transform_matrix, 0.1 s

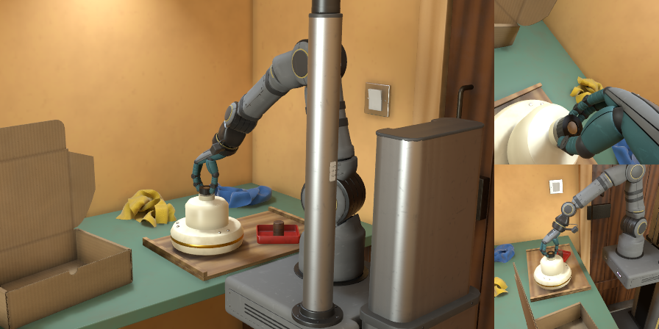R 483 7 161, 0 1 -100, 99 15 0, 28, tips 14 19 104, 20 60 105, 6 60 105. Base. Camera -790 904 617, 75 -61 -25, -63 -78 0
matrix: -0.154 0.988 -0.004 0.483 0.988 0.154 0.006 0.007 0.007 -0.003 -1.000 0.161; gripper: 0.028; thumb: 0.014 0.019 0.104; index: 0.020 0.060 0.105; middle: 0.006 0.060 0.105
base: 0.000 0.000 0.000

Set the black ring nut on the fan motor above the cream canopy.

matrix: 0.127 0.992 -0.005 0.483 0.992 -0.127 0.003 0.007 0.003 -0.006 -1.000 0.160; gripper: 0.013; thumb: 0.015 0.042 0.097; index: 0.019 0.046 0.102; middle: 0.005 0.048 0.101
